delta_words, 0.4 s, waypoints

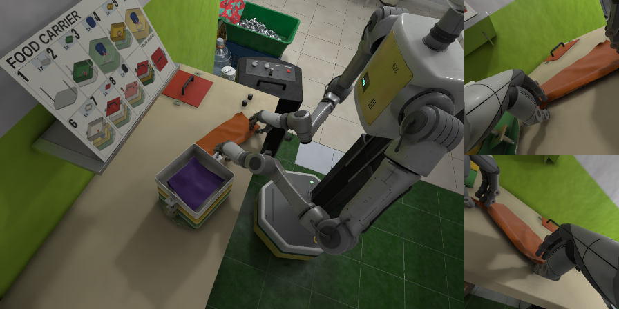R 243 974 787, -30 94 15, -84 -34 41, 18, tips 16 33 134, 25 68 135, 7 68 135, -11 67 131. L 100 974 628, -26 94 23, 70 34 -62, 18, tips 16 -34 134, 25 -68 136, 6 -68 135, -11 -67 131. Base. Camera 1817, 11 83 54, 99 -14 0

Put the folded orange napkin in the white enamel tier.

R left 4 up 30 away 1 ccw 3 open 17t498490500i500511500m500510500r500512500 L right 2 up 30 away 2 ccw 2 tipright 1 open 17t498510500i500490500m500490500r500489500 B500500500
